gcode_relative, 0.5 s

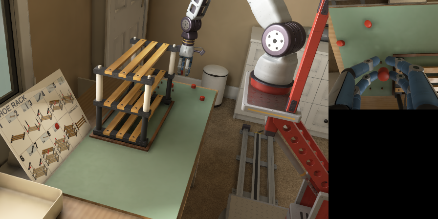R 573 -270 176, 0 0 -100, 1 100 0, 11, tips 19 -14 145, 18 12 144, -18 19 147, -18 -19 147. Base. Camera 331 1356 855, 17 -86 -49, -96 -25 11

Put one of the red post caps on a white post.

G91 G1 X1.9 Y0.5 Z91.1 A-0.1 B-0.2 C0.5 S0.0
M100 (thumb) 0.0 7.2 -3.1
M100 (index) 0.0 -10.9 -3.0
M100 (middle) 0.0 -11.1 -4.7
M100 (ring) 0.0 11.0 -4.8
